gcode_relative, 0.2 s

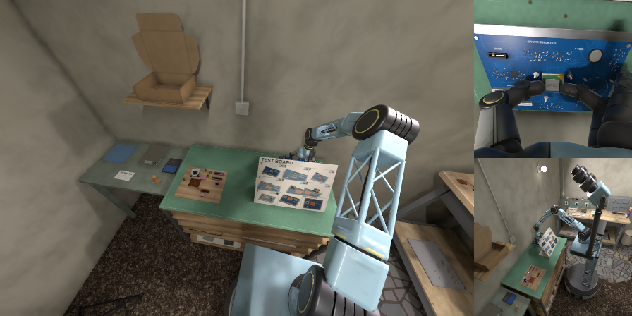R 841 -30 861, 0 1 -100, -11 99 1, 27, tips 0 -26 158, 30 118 163, 0 23 160, -30 117 163. Base. Head 15 48. Camera 17 224 1741, 65 17 -74, 26 -97 0

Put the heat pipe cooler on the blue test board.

G91 G1 X-0.7 Y-0.3 Z7.4 A0.0 B0.0 C0.0 S27.6
M100 (index) 0.0 3.3 -3.6
M100 (ring) 0.0 4.6 -3.8
